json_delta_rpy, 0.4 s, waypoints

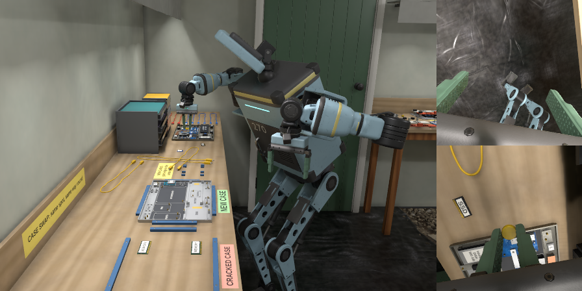R 223 -542 94, 0 0 -100, 85 -52 0, 20. L 333 389 153, 0 0 -100, 47 -88 0, 110. Base. Camera 1168 1287 591, -51 -81 -28, -85 53 1

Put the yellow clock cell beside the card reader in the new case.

{"right": {"position": {"x": 89.0, "y": 120.0, "z": 0.4}, "rotation": {"roll": 0.5, "pitch": -0.3, "yaw": 0.0}, "grip": 0.15}, "left": {"position": {"x": 0.2, "y": 0.1, "z": 0.0}}}
